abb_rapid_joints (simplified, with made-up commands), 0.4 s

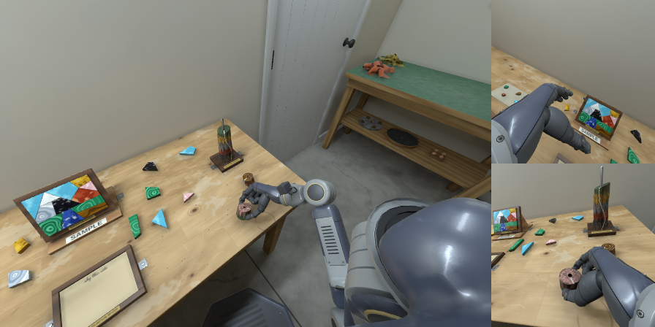R joints -41 -13 58 121 59 -82 8, 368 -128 867, -9 72 -69, 100 9 -3, 24, tips 15 18 125, 14 71 125, 7 44 65, -10 41 58, -21 40 52. L joints 98 45 -32 130 62 -97 65, 361 421 1086, 66 -38 -64, -50 -87 0, 96, tips 15 12 123, 21 -106 124, 4 -106 125, -13 -107 122, -28 -104 102. Torso joints 536. Base. Head -21 48. Camera 105 -28 1395, 62 -24 -74, -36 -93 0
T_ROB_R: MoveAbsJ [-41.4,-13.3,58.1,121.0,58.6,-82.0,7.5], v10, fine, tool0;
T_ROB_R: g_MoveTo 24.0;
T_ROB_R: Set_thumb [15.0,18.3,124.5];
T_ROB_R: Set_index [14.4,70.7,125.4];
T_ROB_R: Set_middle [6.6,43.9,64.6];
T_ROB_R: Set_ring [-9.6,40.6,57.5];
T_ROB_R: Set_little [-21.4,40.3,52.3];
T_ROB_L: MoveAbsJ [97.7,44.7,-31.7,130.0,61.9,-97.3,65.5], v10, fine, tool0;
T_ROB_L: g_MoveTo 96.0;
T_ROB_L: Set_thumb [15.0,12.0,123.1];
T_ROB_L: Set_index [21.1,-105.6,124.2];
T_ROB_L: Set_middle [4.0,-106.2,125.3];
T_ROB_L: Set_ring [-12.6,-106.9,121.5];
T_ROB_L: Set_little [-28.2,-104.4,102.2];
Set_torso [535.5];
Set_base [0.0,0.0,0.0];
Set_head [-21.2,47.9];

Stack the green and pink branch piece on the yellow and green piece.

T_ROB_R: MoveAbsJ [-35.7,14.4,61.1,124.8,39.4,-105.8,8.5], v300, fine, tool0;
T_ROB_R: g_MoveTo 9.5;
T_ROB_R: Set_thumb [16.2,39.8,119.6];
T_ROB_R: Set_index [17.6,49.8,119.6];
T_ROB_R: Set_middle [6.6,44.9,63.3];
T_ROB_R: Set_ring [-10.6,41.5,56.9];
T_ROB_R: Set_little [-21.6,41.7,50.7];
T_ROB_L: MoveAbsJ [97.7,44.6,-31.8,130.0,61.8,-97.2,65.4], v10, fine, tool0;
Set_base [-0.1,-0.1,0.0];
